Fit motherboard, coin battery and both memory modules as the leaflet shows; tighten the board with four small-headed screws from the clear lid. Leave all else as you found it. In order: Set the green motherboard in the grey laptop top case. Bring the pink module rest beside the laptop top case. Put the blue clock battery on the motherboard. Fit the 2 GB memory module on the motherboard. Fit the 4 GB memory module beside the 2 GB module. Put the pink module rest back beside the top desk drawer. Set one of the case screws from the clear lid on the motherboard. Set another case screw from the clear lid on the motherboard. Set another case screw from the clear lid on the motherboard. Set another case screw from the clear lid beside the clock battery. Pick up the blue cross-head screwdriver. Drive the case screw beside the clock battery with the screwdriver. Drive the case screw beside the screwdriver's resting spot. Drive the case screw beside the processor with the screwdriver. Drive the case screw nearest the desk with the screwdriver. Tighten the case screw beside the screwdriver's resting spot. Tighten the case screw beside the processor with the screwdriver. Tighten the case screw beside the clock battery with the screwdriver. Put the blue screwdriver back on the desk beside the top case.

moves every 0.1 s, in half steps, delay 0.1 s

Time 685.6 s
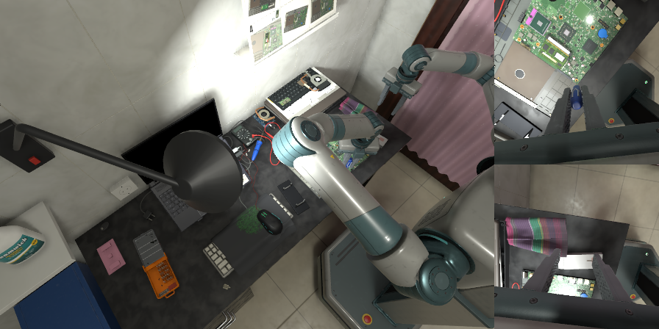C562 R640750443500600500563500422060e721704444 L589758381501600500600499498019e526649341

L499498496500366500500
L497498496500364500500e521472503
L497498496500364500500
L499498496500364500500
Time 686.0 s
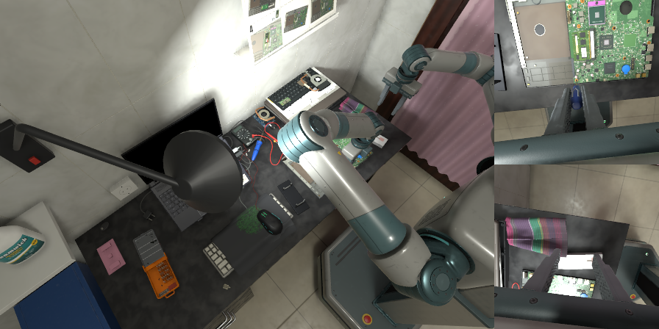C562 R640750443500600500563500422060e721704444 L589758380500600500568500574019e529645341

L499498496500372500500e525470504
L499500496502440500500
L500502498502532500500
L500504498502602500500
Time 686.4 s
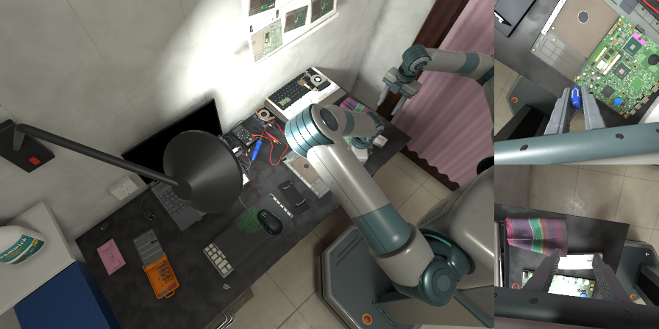C562 R640750443500600500563500422060e721704444 L589758380500600500516500599019e533639341

L500502500500630498500e473538498
L502502500500636498500
L502502500500638500500
L504502497500638500500
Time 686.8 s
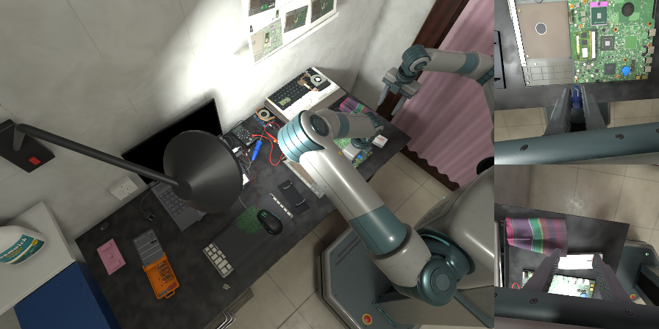C562 R639750443500600500563500422060e721705444 L589758380500600500580499560019e529644341

L502502498500638500500e482534501
L502502498500638498500
L502502498500638498500e486528500
L501502496500638498500
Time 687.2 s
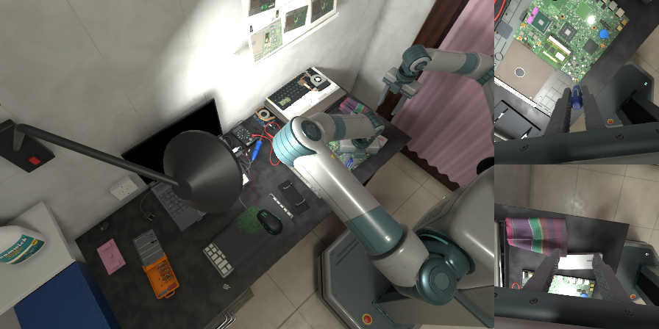C562 R640750443500600500563500422060e721705444 L590758381500600500598500479019e526650341

L501502496500638500500
L501502496500638500500e488528502
L501502496500638500500
L501502496500638498500e488526500
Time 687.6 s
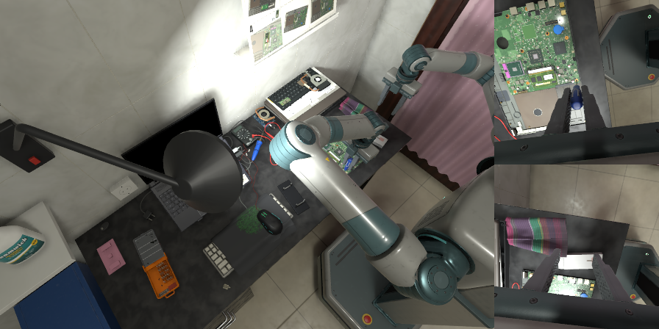C562 R640750443500600500563500422060e721704444 L590758380500600499549499413019e524654341

L499502494500638498500
L499502494500638498500e489520498
L499502494502638498500
L499502494500638500500
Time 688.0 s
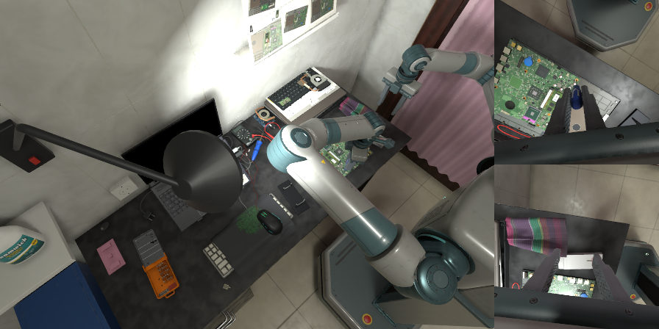C562 R640750443500600500563500422060e721704444 L590758380500600499467499406019e522657341

L499502496500638500500e492522501
L497502496500638500500
L497502496500638498500
L497502496500638498500e491520497
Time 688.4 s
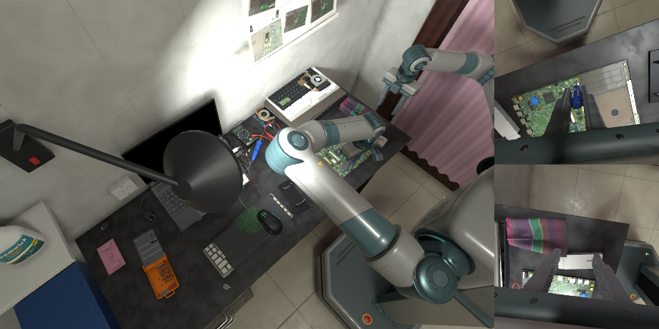C562 R640750443500600500563500422060e721704444 L590758380499600500407499462019e521660341

L497502496500638498500
L498502498500638500500
L498502498500610500500e494516499
L498502498500564498500
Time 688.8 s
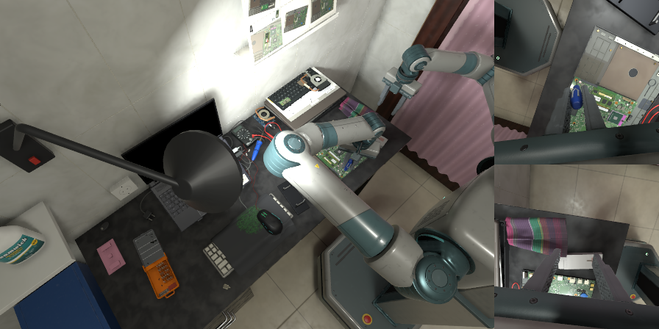C562 R640750443500600500563500422060e721704444 L589758380499600500410499544019e520663340

hold
hold
hold
L500502498500494500500
